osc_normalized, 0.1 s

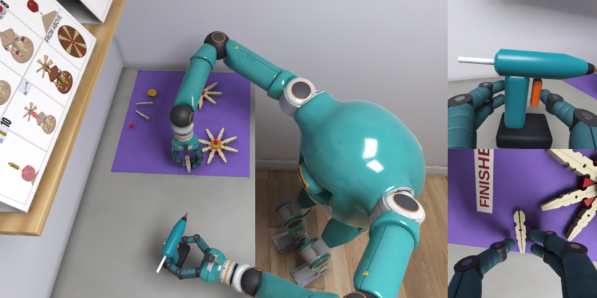R 473 -282 25, 4 9 -100, -96 29 -1, 21, tips 0 -20 145, 12 19 147, -12 19 147. L 630 27 115, 67 -74 -8, -74 -67 -1, 46, tips 0 32 145, 12 -31 147, -12 -31 147. Base. Camera 633 372 1067, -24 -52 -82, -90 43 -1

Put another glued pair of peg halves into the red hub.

[0.004, -0.002, -0.017, -0.034, 0.003, 0.004, 0.66, 0.000, 0.000, 0.000, 0.000, 0.000, 0.000, 0.000, 0.000, 0.000, 0.000, 0.000, 0.000, 0.000, 0.000, 0.000, 0.52, 0.000, 0.000, 0.000, 0.000, 0.000, 0.000, 0.000, 0.000, 0.000, 0.000, 0.000, 0.000]
